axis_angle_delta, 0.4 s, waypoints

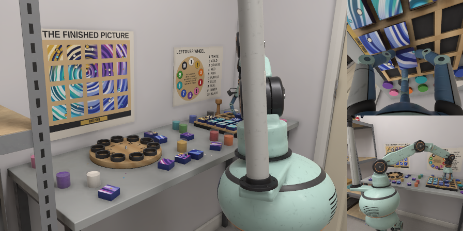R 237 -621 910, 0 1 -100, 52 -85 -1, 48, tips 0 -32 146, 28 16 146, -28 15 146. Base. Camera -272 890 1297, 50 -83 -25, -85 -52 2

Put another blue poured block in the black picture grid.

position: -0.5 -0.3 -0.8; rotation: 0.93 0.36 -0.04 0.5; gripper: 3.3; thumb: 0.0 1.4 -0.5; index: -1.4 -1.0 -0.6; middle: 1.4 -0.9 -0.5
